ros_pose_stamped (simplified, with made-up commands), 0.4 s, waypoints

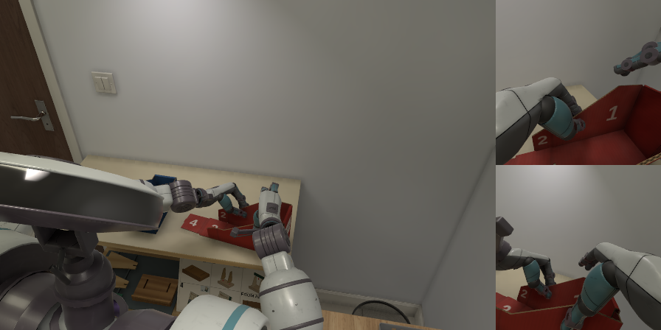R 716 -33 990, 51 33 -80, 84 2 54, 119, tips 21 -15 151, 30 129 154, 6 129 155. L 778 52 899, 10 -64 -76, -99 1 -14, 0, tips 24 -48 152, 30 -65 155, 7 -64 153. Base. Camera -170 -314 1913, 74 27 -62, 34 -94 0
right_pose: {position: {x: 0.7165, y: -0.0332, z: 0.9899}, orientation: {x: 0.629, y: 0.709, z: 0.307, w: 0.085}}
right_gripper: {position: 0.1190}
right_thumb: {thumb_x: 0.0209, thumb_y: -0.0150, thumb_z: 0.1514}
right_index: {index_x: 0.0302, index_y: 0.1286, index_z: 0.1539}
right_middle: {middle_x: 0.0057, middle_y: 0.1295, middle_z: 0.1545}
left_pose: {position: {x: 0.7784, y: 0.0522, z: 0.8990}, orientation: {x: 0.644, y: -0.684, z: 0.284, w: 0.192}}
left_gripper: {position: 0.0000}
left_thumb: {thumb_x: 0.0237, thumb_y: -0.0482, thumb_z: 0.1519}
left_index: {index_x: 0.0297, index_y: -0.0653, index_z: 0.1551}
left_middle: {middle_x: 0.0071, middle_y: -0.0637, middle_z: 0.1526}
base: {forward: 0.0000, left: 0.0000, turn_left: 0.000}

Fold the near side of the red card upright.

right_pose: {position: {x: 0.7371, y: -0.0256, z: 0.9799}, orientation: {x: 0.662, y: 0.704, z: 0.256, w: 0.039}}
right_thumb: {thumb_x: 0.0213, thumb_y: -0.0125, thumb_z: 0.1523}
right_index: {index_x: 0.0302, index_y: 0.1288, index_z: 0.1542}
right_middle: {middle_x: 0.0057, middle_y: 0.1294, middle_z: 0.1545}
left_pose: {position: {x: 0.7763, y: 0.0513, z: 0.8891}, orientation: {x: 0.642, y: -0.688, z: 0.278, w: 0.194}}
left_thumb: {thumb_x: 0.0247, thumb_y: -0.0778, thumb_z: 0.1381}
left_index: {index_x: 0.0286, index_y: -0.0409, index_z: 0.1439}
left_middle: {middle_x: 0.0071, middle_y: -0.0554, middle_z: 0.1484}
base: {forward: 0.0002, left: 0.0002, turn_left: 0.000}
